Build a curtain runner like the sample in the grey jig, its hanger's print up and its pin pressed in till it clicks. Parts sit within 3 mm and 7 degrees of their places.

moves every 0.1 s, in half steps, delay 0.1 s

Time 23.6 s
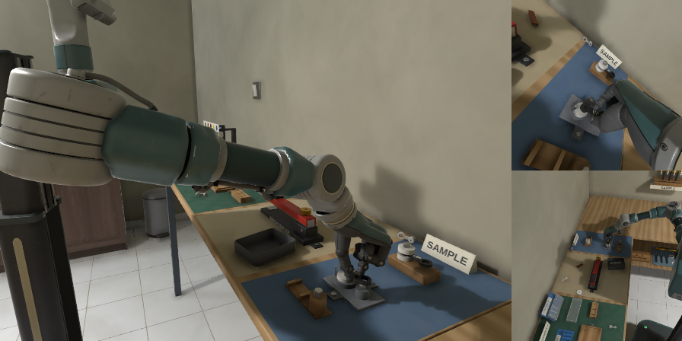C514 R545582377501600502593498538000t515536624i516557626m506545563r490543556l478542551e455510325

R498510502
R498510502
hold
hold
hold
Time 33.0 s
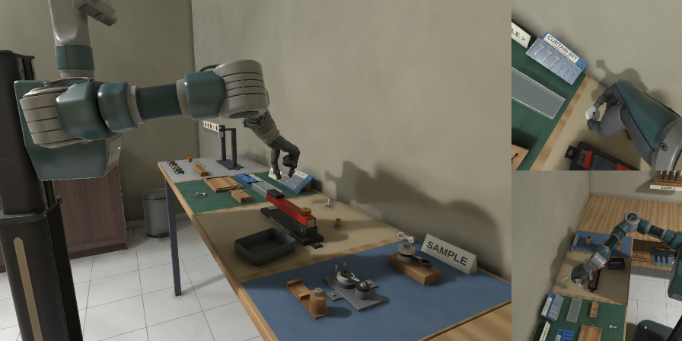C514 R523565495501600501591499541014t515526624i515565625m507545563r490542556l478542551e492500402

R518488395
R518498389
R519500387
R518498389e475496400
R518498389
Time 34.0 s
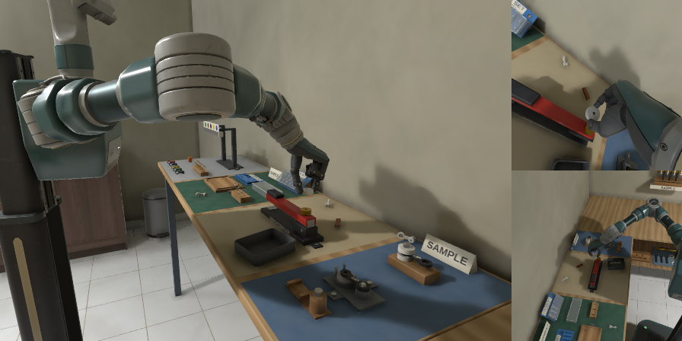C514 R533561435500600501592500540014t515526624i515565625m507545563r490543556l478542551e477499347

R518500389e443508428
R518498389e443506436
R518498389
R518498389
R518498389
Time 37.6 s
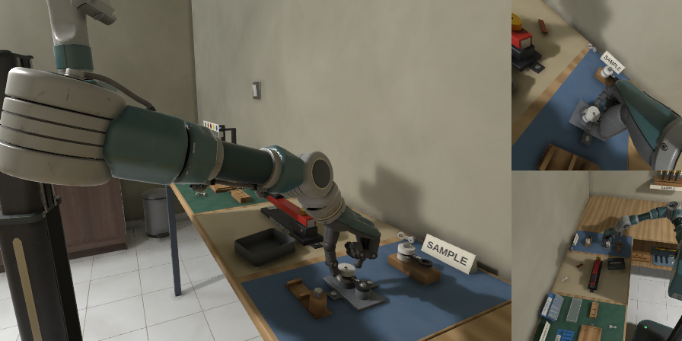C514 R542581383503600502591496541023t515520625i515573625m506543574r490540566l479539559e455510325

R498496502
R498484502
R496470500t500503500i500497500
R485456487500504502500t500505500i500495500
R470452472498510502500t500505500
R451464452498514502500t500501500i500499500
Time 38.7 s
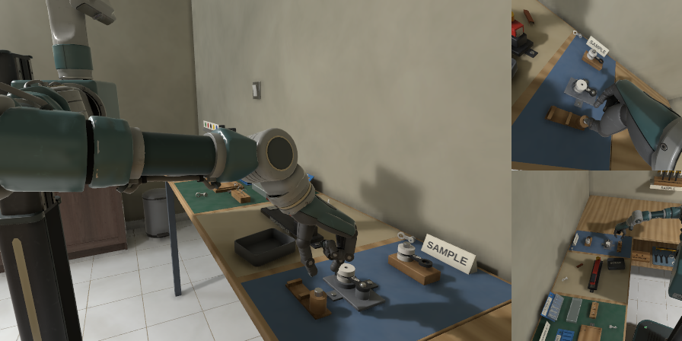C514 R527572365501600501597499525012t515529624i516566625m506544574r490540566l479540559e435511315

R494518500t500504499i500496499m500500499l500500499
Rt499495501i499504501m500500502r500500502l501500501
hold
Rr500500501
R498500502
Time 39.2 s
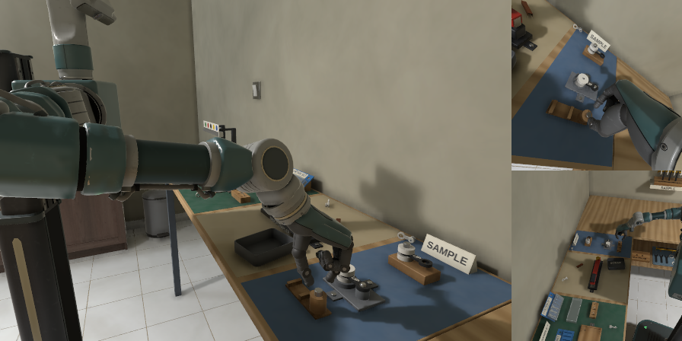C514 R526575365500600500597500524012t515528624i515566625m507544574r490540566l479539559e433512315

R498508502
R496518502
R496522504
R496520504
R498512502
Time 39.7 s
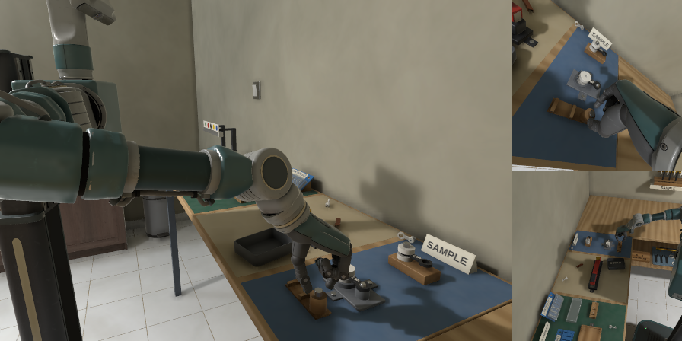C514 R526579365500600500597500524013t515527624i515566625m507544575r490540566l479539559e434512315

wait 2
Rt500502500i500499500
Rt500504500i500497500
Rt500504500
Rt500504500i500497500
Rt500503500i500497500
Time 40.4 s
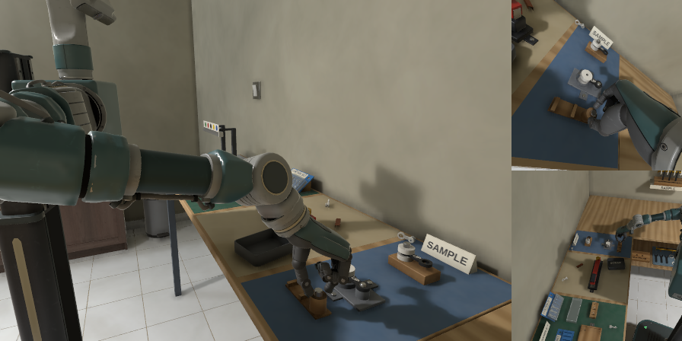C514 R526580365500600500597500524009t515530624i515564625m507544575r490540566l479539559e434512315

Rt500503500i500497500
Rt500503500i500496500
Rt500503500i500496500
Rt500499500i500496500
Rt500503499i500497499m500500499
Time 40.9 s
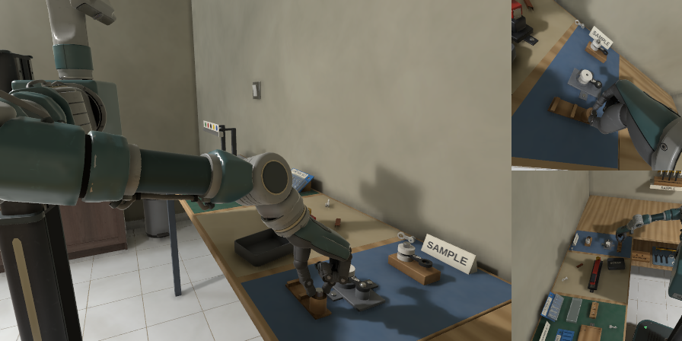C514 R526580365500600500597500524003t515534624i516560625m507544575r490540566l479539559e434512315

Rt501509497i501493497m500500497r500500498l500500498
Rt502515495i502489495r500500497
Ri502488496m500500497r500500497l500500497
Rt501513496i502488496m500500497r500500497
Rm500500497r500500497l501501498
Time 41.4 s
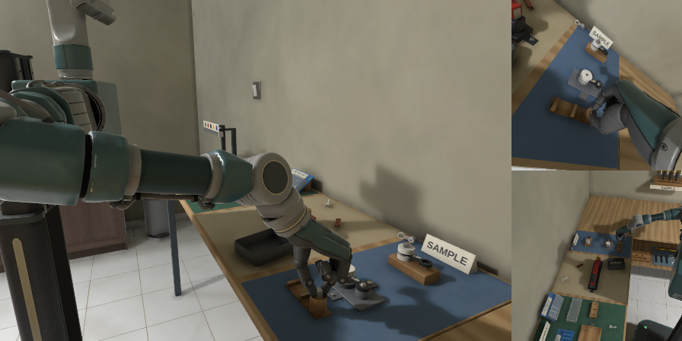C514 R526580365500600500597500524001t515535624i516559625m507544572r490540563l479539557e434512315

Rm500500497r500500497l501501498
Rm500500497r500500497l500501498
R498496502
R498480502m500500497r500501497l500500498
R498460504
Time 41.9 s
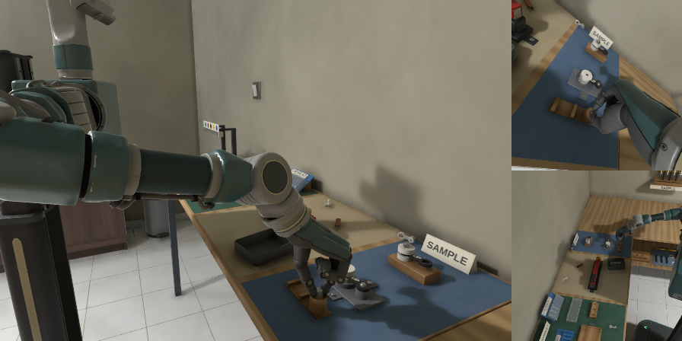C514 R526580365500600500597500524001t515535624i516559625m507544567r490540559l479540554e434512315

R505440510500498500500m500500497l500501498
R514430521500494500500
R539446545500488500500m500501498r499501499
R557472566500482500500e576474532
R565494575500480500500e583470540
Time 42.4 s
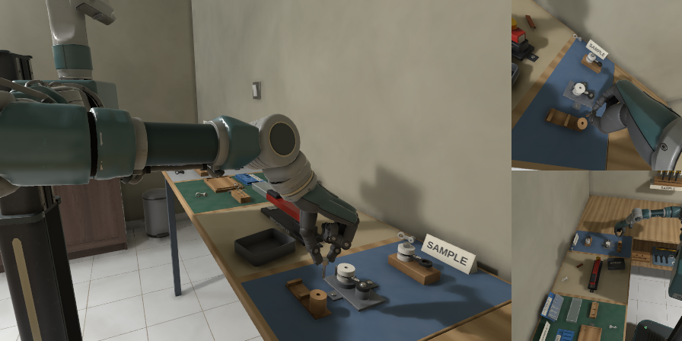C514 R530567369500600501596500528001t515535624i516559625m507544563r490541557l478541551e438511316

R557506568500482500500t502512496r500502499e573480540
R535518543500488500500
R513526519
R500520504
hold
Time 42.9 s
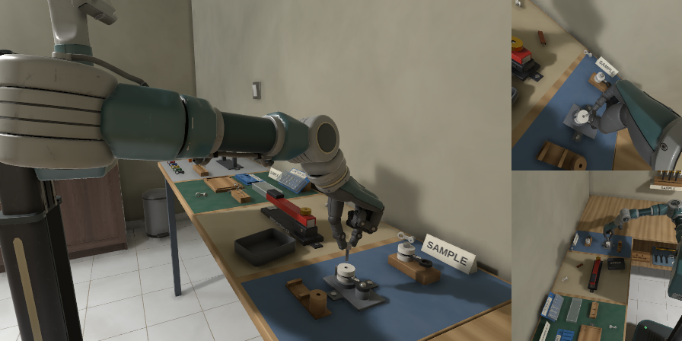C514 R542569383499600501591501541002t515535624i516559625m507545563r490543556l478541551e454507325

hold
hold
R496504504497500490500
R494510504493500483500
R492514501495500488500
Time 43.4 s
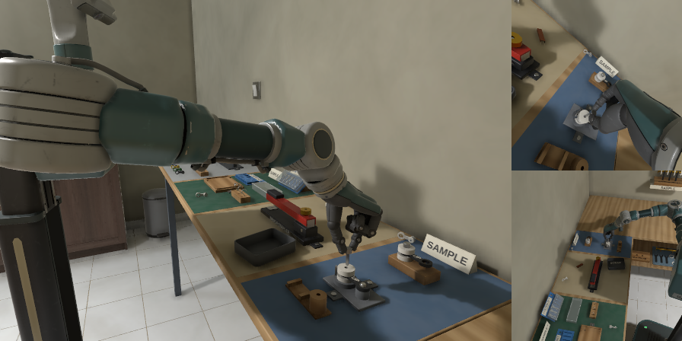C514 R542572383505600498591496540002t515535624i516559625m507545563r490543556l478541551e453508324

R496516502
R498520502
R498520502
R498518502
R496522500
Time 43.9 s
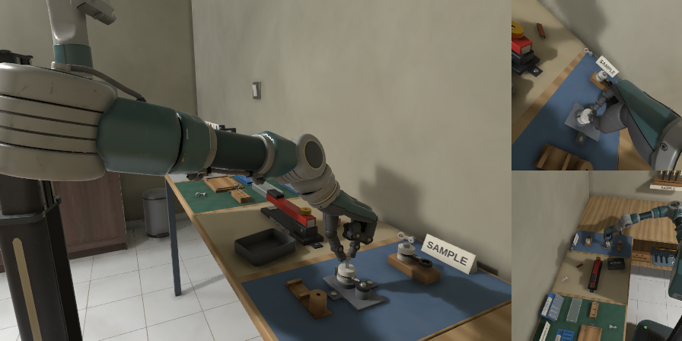C514 R542575383508600498591493541001t515536624i516559625m507545563r490543556l478541551e453509324

R498522498
hold
Rt500509497
hold
Rt499494503i499506503m499498512r500497510l501498508
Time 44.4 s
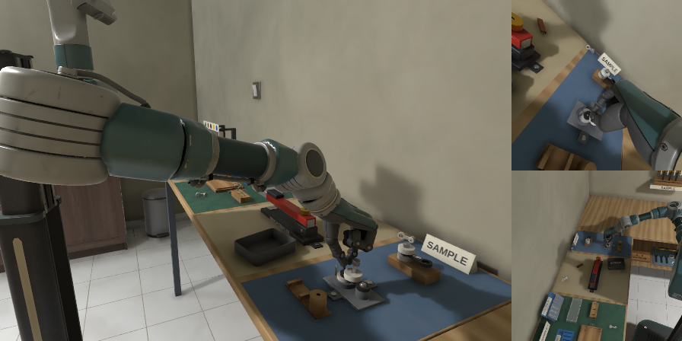C514 R542578383507600498591494540000t516542622i517552623m507545563r490543556l478541551e454509324

Rt499498502i499503502
Rt499500502i499500502
Rt500504500i501496500m500501502
Rt500495500i500504500r500500501l500500501
Rt500488500i499511500
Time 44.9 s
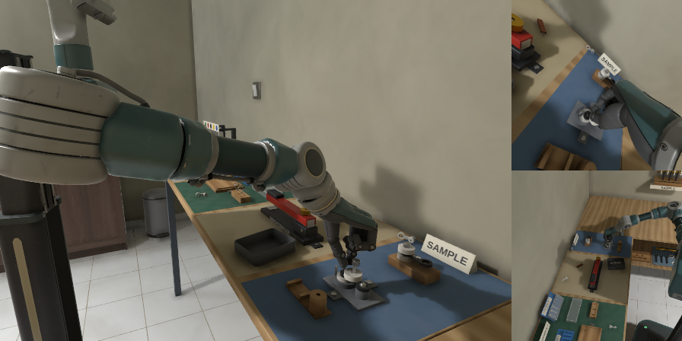C514 R542578383507600498591494540000t515540624i516554626m506543574r490540566l479539559e454509324

Rt500486500i498514500
Rt500490500
hold
hold
hold
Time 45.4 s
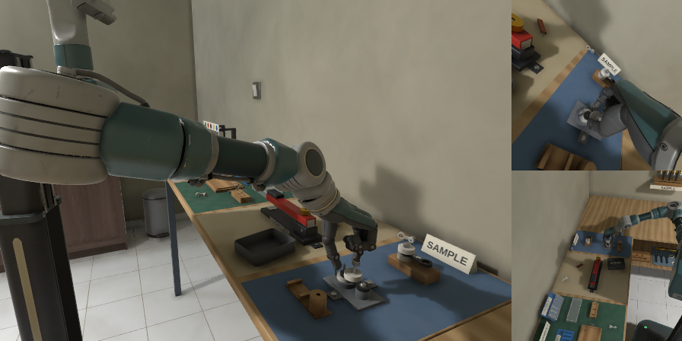C514 R542578383507600498591494540015t515526624i515568626m506544574r490540566l479539560e454509324

hold
R498498500
R500494496500500502500
R505490490502500506500
R507486488504500506500
R507486486504500506500
R505488488501500508500
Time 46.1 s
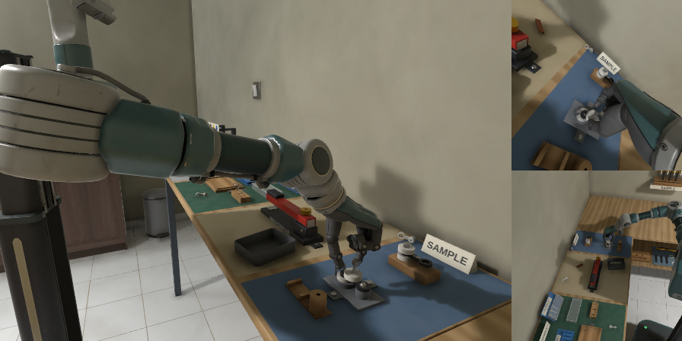C514 R543576381504600499591497540016t515525624i515568626m506544574r490540566l479539560e454509324

R503490490502500506500
R500492496
hold
R498498502
hold
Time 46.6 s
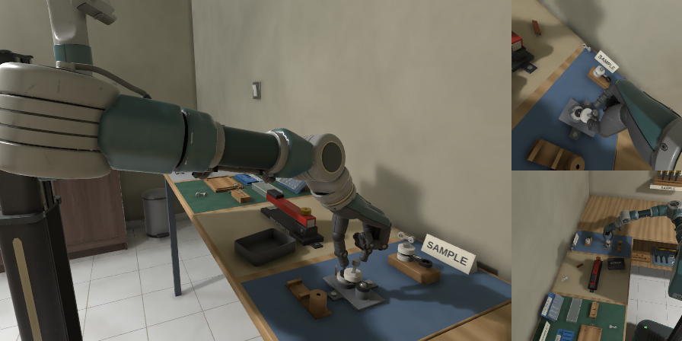C514 R544574379500600500592499540016t515525624i515568626m506544574r490540566l479539560e454508324

hold
R500502500
R502502498t500504500i500496500
Rt500505500i500494500
Rt500505500i500494500
R498500502t500504500i501494500
Rt500504500i501494500
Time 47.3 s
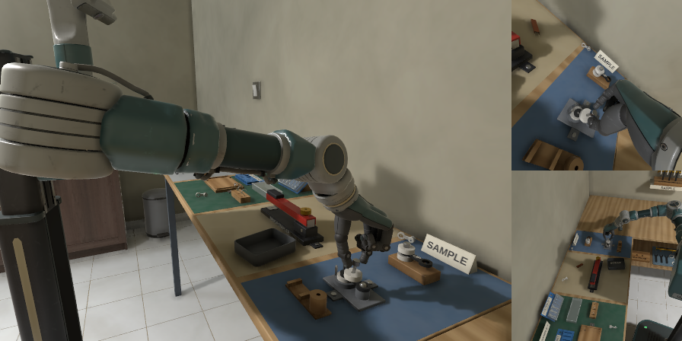C514 R545575378500600500591500540009t515530624i515563626m506544574r490540566l479539560e454508325

Rt500504500i501494500
Rt500504500i501494500
Rt500503499i500495498
Rt501508497i501491496m500500498r500500498l500500498
Rt501514495i502487494m500500497r500500497
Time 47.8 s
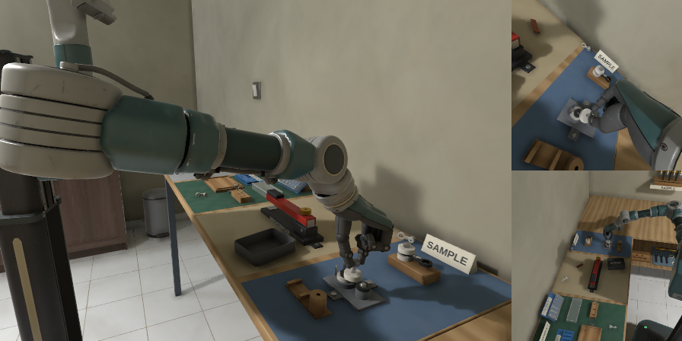C514 R545575378500600500591499540003t515532625i516557626m506544574r490540566l479539560e454508325

Rt501515495i502487495m500500497r500500497l501500497
Rm500500497r500500497
Rm500500497r500500497l501501498
Rm500500497r500500497l501501498
Rt502514496m500500497r500500497l500500498
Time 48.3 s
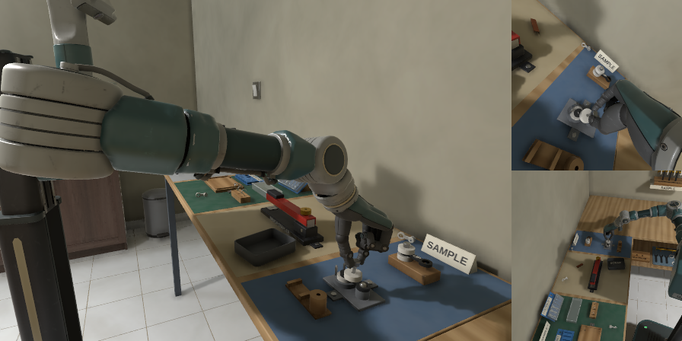C514 R545575378500600500591500540002t515534624i516557625m506544570r490540562l479540556e454508325

Rm500500497l500500498
R494496506496500498500m500500497r500501497l500500498
R491496511492500493500
R489496515491500491500m500500497l500501498
R489498515493500491500
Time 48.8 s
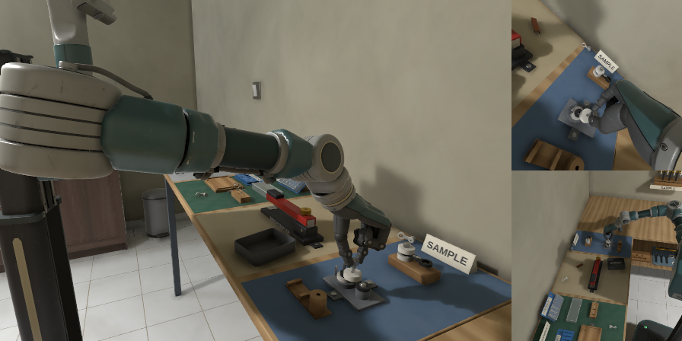C514 R544575379502600498591499540002t515534624i516557625m506544565r490541558l479540553e454508325

R491498515492500493500m500501498r499501499
R489500515492500493500
R489500517492500493500
R489500515492500493500r500502499l500501499e502492502
Re506494504
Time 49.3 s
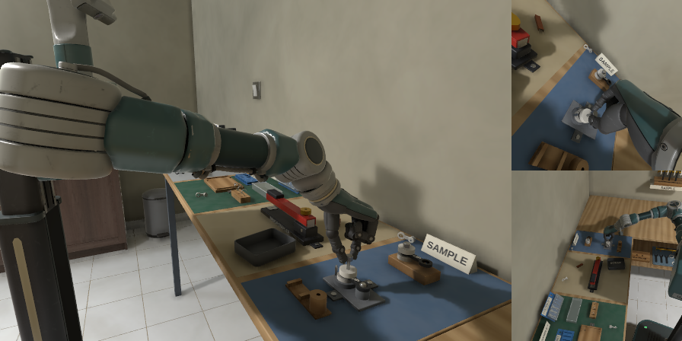C514 R542575383509599490591495540002t515534624i516557625m506545563r490542556l478541551e455508325

R498496504
hold
hold
R498500502
R496504502
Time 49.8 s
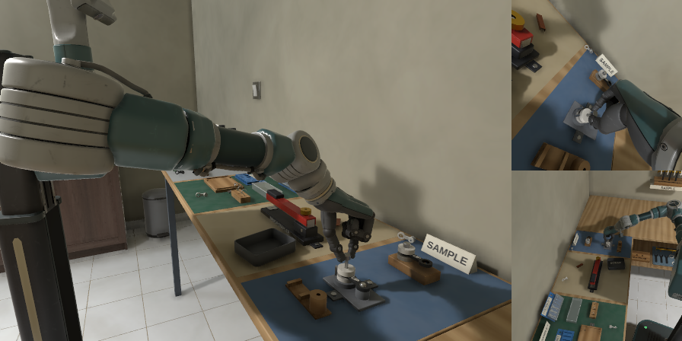C514 R542575383510599489591495541002t515534624i516557625m506545563r490543556l478542551e455508325

R496506502
R498506502
R498504502
hold
hold
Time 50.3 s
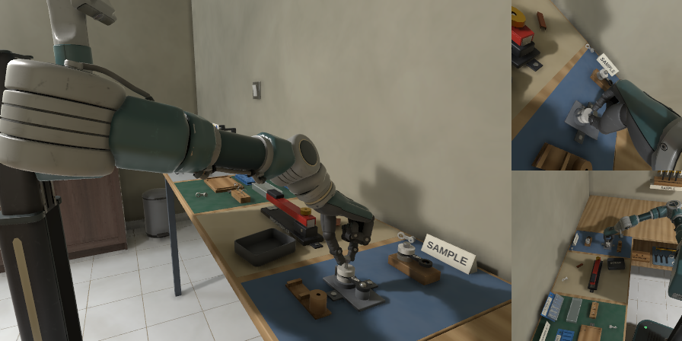C514 R542577383510599489591495541002t515534624i516557625m506545563r490543556l478542551e455508325

hold
R498500502
R500502502
R500506502
R498506502
R498506502
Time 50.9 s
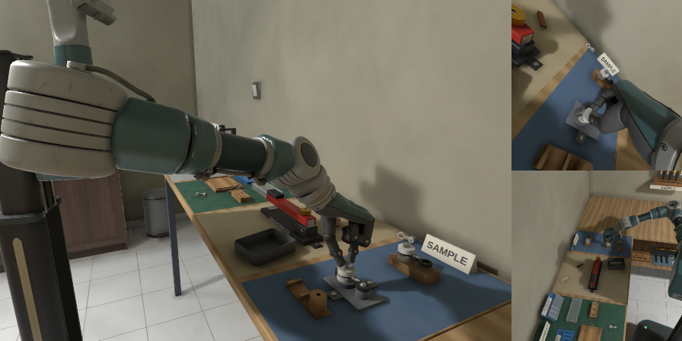C514 R542578383510599489591495541002t515534624i516557625m506545563r490543556l478542551e455508325

R498504502
R498504502
hold
hold
Rt502511497i502490497
Rt501504499i501497499
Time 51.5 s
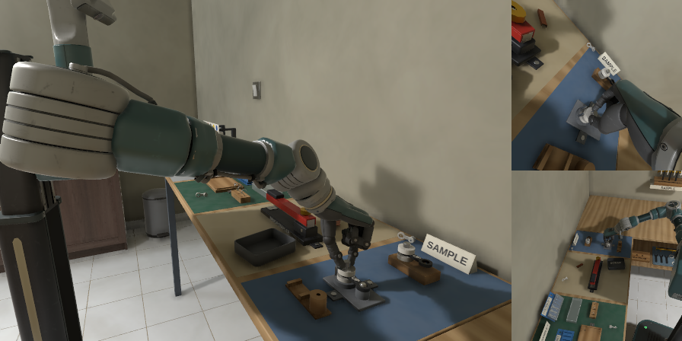C514 R542579383510599489591495540002t515534624i516557625m506545563r490543556l478542551e455509325

Rt500499500i500501500
Rt500499500
Rt500498500i500501500
Rt500498500i500502500
Rt500495500i499506500m500500502r500499501l500499501
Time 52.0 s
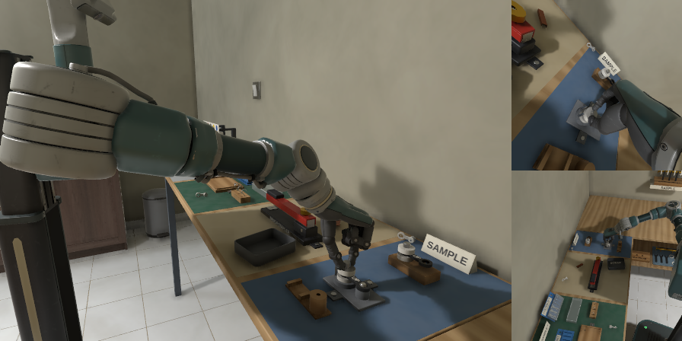C514 R542579383510599489591495541005t515532624i516558626m506545563r490543556l478542551e455509325

Ri499507500m500501504r500499502l501497503
R498498502t500498500m500499505r500498506l500499504
Rt500501500i499502500m500498507r500499504l501498504
Rr500497504l501499505
Ri500499500m500499505r500498504
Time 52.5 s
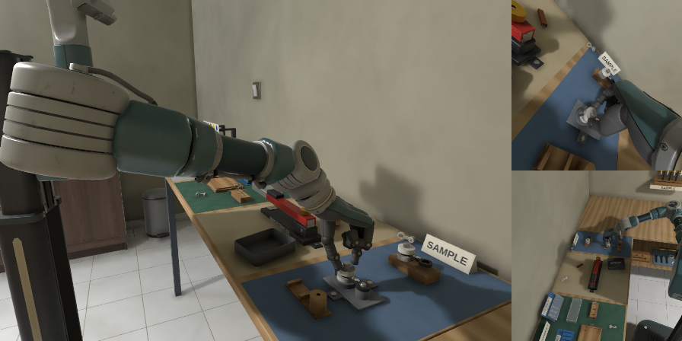C514 R542579383510599489591495540012t515528624i515566626m507544569r490541561l478540555e455509325

Rm500500502l500501503
Rm500500502l500500502
Rr500501501
R498496502r500501501
R498484502504500502500r500501501
R498472500508500507500
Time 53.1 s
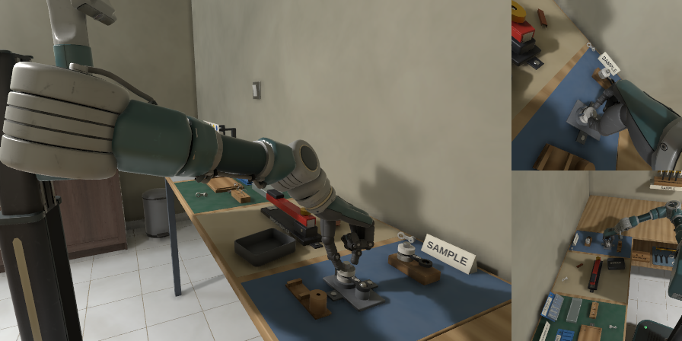C514 R542579383510599489591495541010t515529624i515565626m507543574r490540565l478539559e455509325

R500470496513500513500
R502476494519500517500
R502486496513500513500
R500494500506500504500
hold
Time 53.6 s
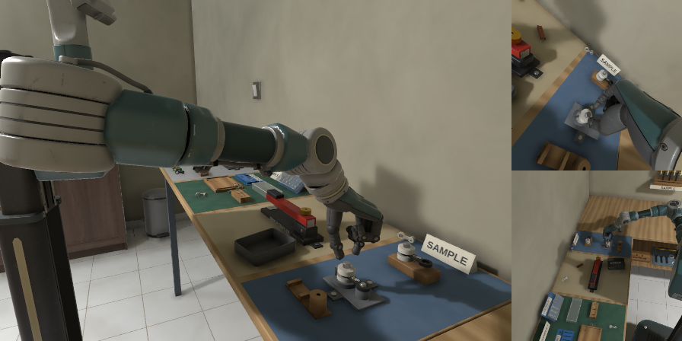C514 R542573382500600500592500540010t515529624i515565626m507543574r490540566l478539560e455507325

R496498502
Ri500501500
Rt515506500i499511501m499500506r500500502
Rt538523492i499539497m498511531r500500517l500499504
Rt548541477i503561484m496553551r496527548l497508529
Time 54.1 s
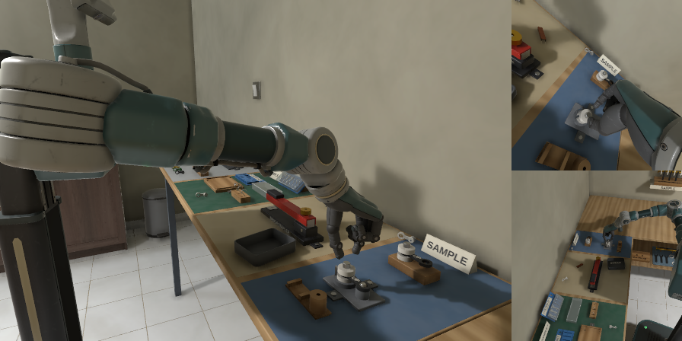C514 R542573383500600501592500540011t519530625i515568626m506543575r490540566l478539560e455507325

Rt534553462i510557476m497597528r493578545l487543544
Rt503554456i509538476m500595493r493597513l478573526
Rt491535471i508517486r497574483l484569498
Rt494514487i504504496m502511492r500525487l495536486
Rt499500501i499493507m500493506r500503497l500514489
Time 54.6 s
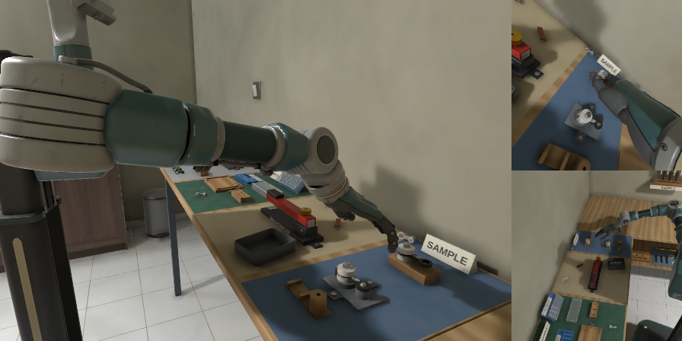C514 R542573383500600501592500540031t562599577i524641600m504648607r483635607l459606599e455507325

Rt498485511i492463524m499453520r501475514l501499501
Rt487471514i491431527m500412500r503432511l506462513
Rt475460507i494425515m502413466r506409476l515427496
Rt467460495i500444500m503448453r506433452l516433469
Rt477472493i502473496r503474455l504463461
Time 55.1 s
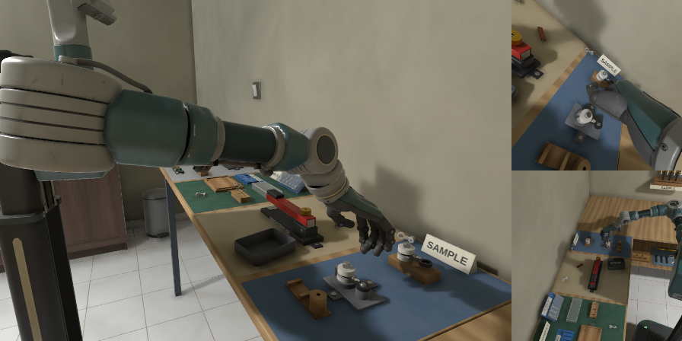C514 R542573383500600501592500540000t546574589i516576629m504559609r487566613l473575603e455507325

Rt488486494i501491498l505492476
Rt495496496i500496499m500499494r500500493l503499492
R498500502t498498498i500498499r500500497l502500495
R494508500t498498499i500498499l501501496
R492518495
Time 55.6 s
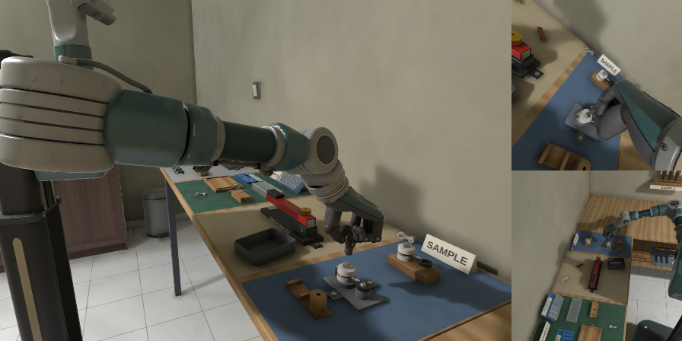C514 R542573383500600501592500540000t522546581i517549625m506543575r490540567l477538562e455507325

R494518496i499502501
R496516500i500502501
R496512502
R496514502
R496520502
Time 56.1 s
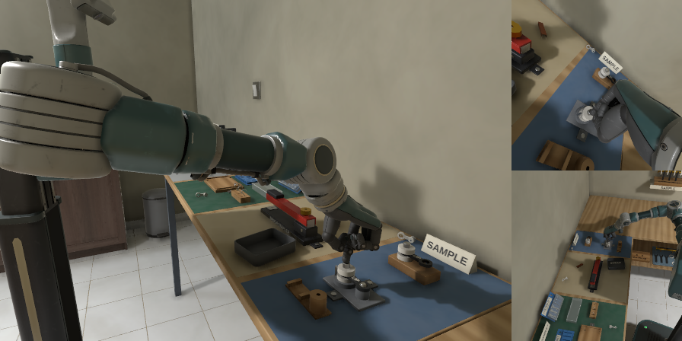C514 R542576382500600501592499540000t521544580i518547624m506543575r490540566l478539560e454508325

R494524502i499502501
R492528499i499504501
R490532499
R490532499i499504501
hold
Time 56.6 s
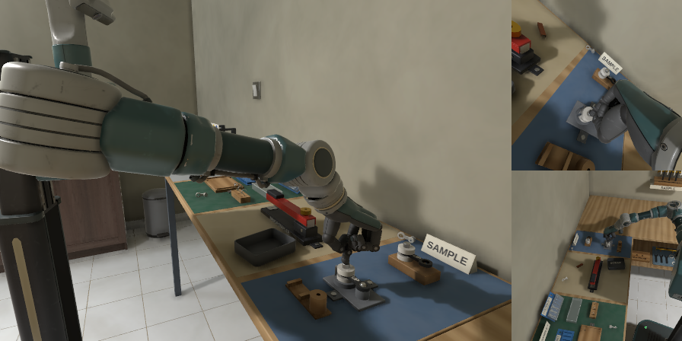C514 R542577382502600502592498540000t521543580i518544623m506543575r490540566l478539560e455509325

hold
R490534497i499505502
R490538497i499506502
R490540497i499507502
R488544497
Ri498509503
Ri498510503
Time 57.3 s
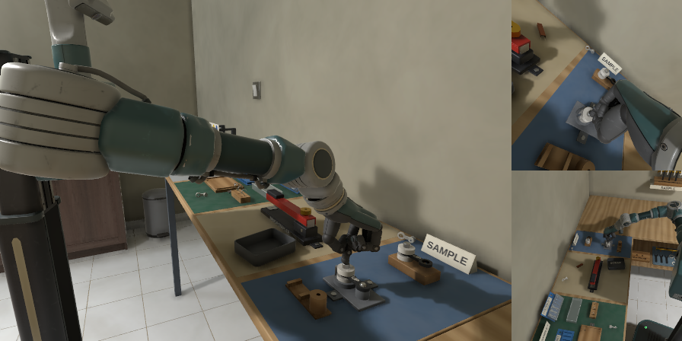C514 R542577382503600502591497540000t521543581i518543623m506543575r490540566l478539560e455509325

Ri498510503
Ri498510503
R490542499i498512504
R490532499
R492518499i498512504
R494504500i497515504
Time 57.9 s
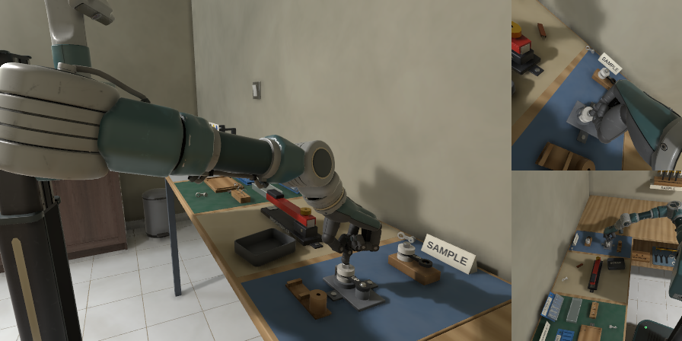C514 R542577382502600502592498540000t521544580i518545624m506543575r490540566l478539560e454509325

R496488500
R498466502i498513503e498486500
R498444504i499502501e494480498
R496420504i502490498
R494414502i502488497
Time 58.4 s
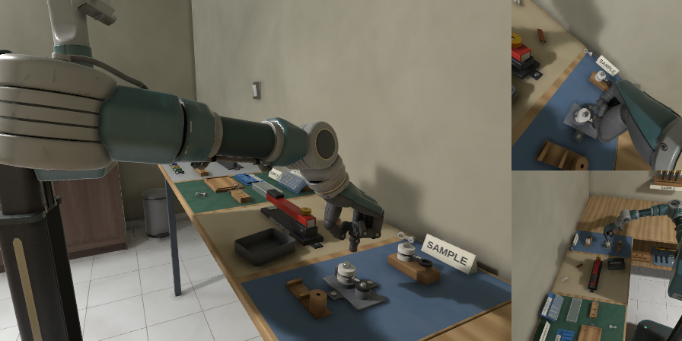C514 R542569382500600501592500540000t521544580i516558627m506543575r490540566l478539560e454507324

R496426502i501493498
R498450502
R498474502
hold
hold
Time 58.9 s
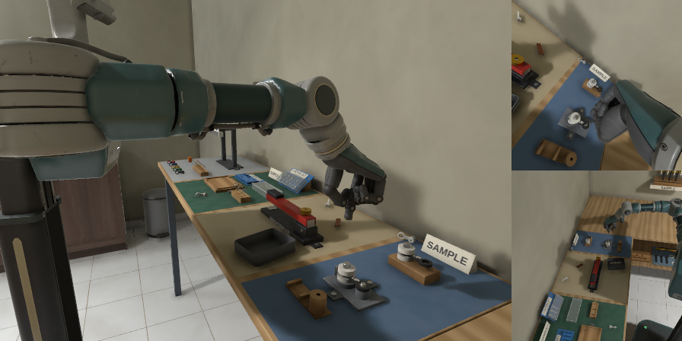C514 R542555382500600501591500540000t521544580i517547624m506543575r490540566l478539560e452504324

R498500502
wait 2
Rt500500502i499504501
Rt499499515i498518504m500501511r500499505l500499501
Rt497483537i499533505m499510532r500501525l501497515
Rt495455541i502549501m498538546r498527550l499510539
Rt495447525i502541497m498559536r497555549l495544545
Rt498465506i502526495m499550516r497562526l494565525
